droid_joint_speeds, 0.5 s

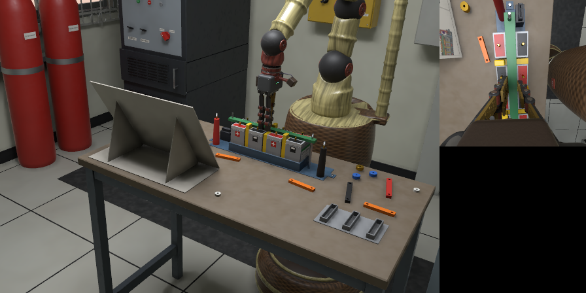R joints 17 -12 34 113 -1 44 79, 427 -122 126, 0 -1 -100, -99 10 0, 21. Torso joints 186. Base. Camera 1799 413 713, -80 -42 -42, -47 88 2

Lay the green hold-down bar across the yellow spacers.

[0.00, 0.00, 0.00, 0.00, -0.01, 0.01, 0.01, 0.73, 0.000, 0.000, 0.000, 0.000]
